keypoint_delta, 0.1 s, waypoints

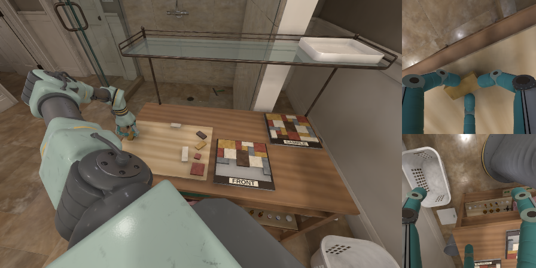R 432 387 -42, 0 100 0, -68 0 73, 142, tips 0 -82 147, 71 41 147, -71 41 147. L -382 601 583, 0 100 0, 5 0 100, 31, tips 0 23 132, 21 -11 133, -20 -10 133. Base. Head 47 46. Camera 622, 0 72 70, 100 0 0

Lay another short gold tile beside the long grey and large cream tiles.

R501500499500501501500500501 L500500500500500484502500514t500498499i494502497m506502497 B500500500 E499500
